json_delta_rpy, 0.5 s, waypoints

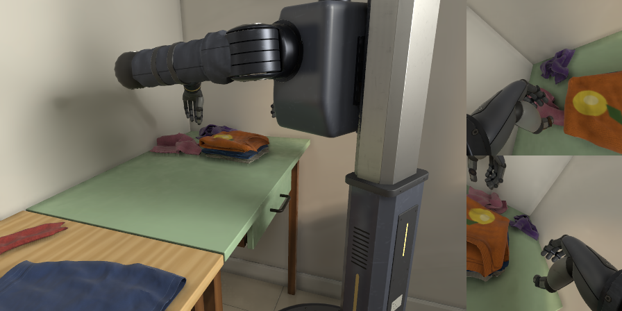R 466 -235 924, 34 0 -94, 94 -1 34, 45, tips 15 17 124, 21 77 125, 4 77 125, -13 77 122, -28 79 109. L 622 39 937, -1 1 -100, -86 51 1, 30, tips 15 -24 125, 21 -70 125, 4 -70 125, -13 -70 122, -27 -72 109. Base. Camera -477 675 1201, 77 -55 -31, -59 -80 -4

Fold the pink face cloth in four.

{"right": {"position": {"x": 25.7, "y": 26.7, "z": 28.8}, "rotation": {"roll": 0.1, "pitch": 5.0, "yaw": 5.1}, "thumb": {"thumb_x": -0.1, "thumb_y": -0.6, "thumb_z": -0.1}, "index": {"index_x": 0.2, "index_y": 0.4, "index_z": 0.0}, "middle": {"middle_x": 0.1, "middle_y": 0.7, "middle_z": -0.2}, "ring": {"ring_x": 0.0, "ring_y": -0.2, "ring_z": -0.1}, "little": {"little_x": 0.1, "little_y": 0.2, "little_z": 0.0}}, "left": {"position": {"x": 10.3, "y": 16.7, "z": -69.0}, "rotation": {"roll": -0.4, "pitch": -0.4, "yaw": -29.5}, "thumb": {"thumb_x": 0.1, "thumb_y": 0.2, "thumb_z": 0.0}, "index": {"index_x": 0.0, "index_y": -0.1, "index_z": 0.0}, "middle": {"middle_x": 0.0, "middle_y": -0.1, "middle_z": 0.0}, "ring": {"ring_x": 0.0, "ring_y": -0.1, "ring_z": 0.0}, "little": {"little_x": 0.0, "little_y": -0.2, "little_z": 0.0}}}
